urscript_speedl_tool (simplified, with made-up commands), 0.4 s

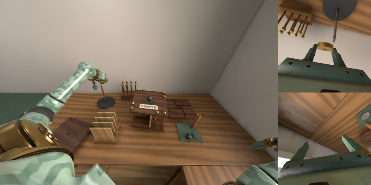R 540 415 142, 20 94 27, -81 1 58, 110. L -280 353 627, 4 71 71, -100 1 4, 50. Base. Head 36 37. Camera 1360, 0 60 80, 100 0 0

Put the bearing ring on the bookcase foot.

right: speedl(in_tool([0.000, 0.000, 0.000, 0.00, 0.00, 0.00]), a=5)
right: rq_move(0)
left: speedl(in_tool([-0.003, 0.060, 0.024, -0.04, 0.00, -0.02]), a=5)
left: rq_move(162)
set_base([0.000, 0.000, 0.000])
set_head([0.00, 0.00])
